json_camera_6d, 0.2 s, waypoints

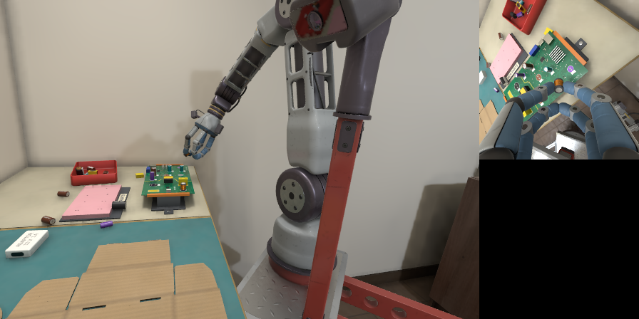R -163 -21 887, -50 87 -1, 34 21 92, 9, tips 18 -13 147, 18 13 147, -18 5 144, -18 -6 143. Base. Camera 1129, 8 -96 -26
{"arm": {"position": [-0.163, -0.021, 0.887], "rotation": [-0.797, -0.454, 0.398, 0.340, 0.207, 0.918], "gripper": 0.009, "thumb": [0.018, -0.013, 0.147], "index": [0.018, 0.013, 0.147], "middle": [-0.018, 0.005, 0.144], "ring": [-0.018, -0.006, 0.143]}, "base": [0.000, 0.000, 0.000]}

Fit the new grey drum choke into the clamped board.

{"arm": {"position": [-0.170, -0.016, 0.866], "rotation": [-0.701, -0.229, 0.675, 0.622, 0.267, 0.736], "gripper": 0.000, "thumb": [0.018, 0.005, 0.138], "index": [0.018, -0.014, 0.134], "middle": [-0.018, -0.011, 0.135], "ring": [-0.018, 0.011, 0.135]}, "base": [0.000, 0.000, 0.000]}
